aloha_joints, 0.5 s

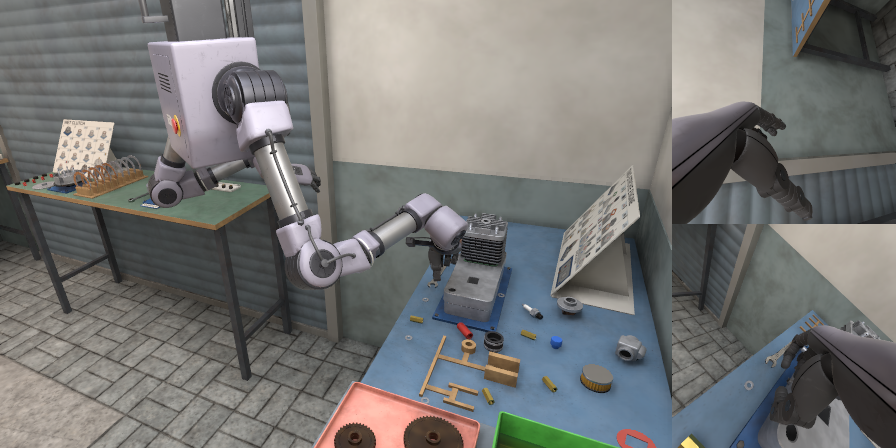R joints -3 29 105 56 -71 -43, 437 -322 92, 2 4 -100, 67 74 5, 15, tips 16 26 108, 23 67 109, 5 43 74, -11 40 66, -27 37 60. L joints -30 12 139 158 60 165, 344 282 169, 24 63 -74, -96 26 -8, 96, tips 15 12 123, 26 -105 124, 5 -106 125, -16 -106 122, -40 -102 103. Torso joints 541. Base. Camera -258 -1063 707, 44 80 -42, 86 -50 -6
[-0.520, 0.211, 2.429, 2.762, 1.055, 2.876, 1.00, 0.015, 0.012, 0.123, 0.026, -0.105, 0.124, 0.005, -0.106, 0.125, -0.016, -0.106, 0.122, -0.040, -0.102, 0.103, -0.054, 0.503, 1.836, 0.977, -1.232, -0.746, 0.15, 0.016, 0.026, 0.108, 0.023, 0.067, 0.109, 0.005, 0.043, 0.074, -0.011, 0.040, 0.066, -0.027, 0.037, 0.060, 0.541, 0.000, 0.000, 0.000]

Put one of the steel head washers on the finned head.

[-0.521, 0.211, 2.429, 2.763, 1.055, 2.877, 1.00, 0.015, 0.012, 0.123, 0.026, -0.105, 0.124, 0.005, -0.106, 0.125, -0.016, -0.106, 0.122, -0.040, -0.102, 0.103, -0.003, 0.368, 1.610, 0.968, -1.239, -1.072, 0.15, 0.015, 0.026, 0.108, 0.022, 0.067, 0.109, 0.005, 0.043, 0.074, -0.011, 0.041, 0.066, -0.027, 0.038, 0.060, 0.541, 0.000, 0.000, 0.000]
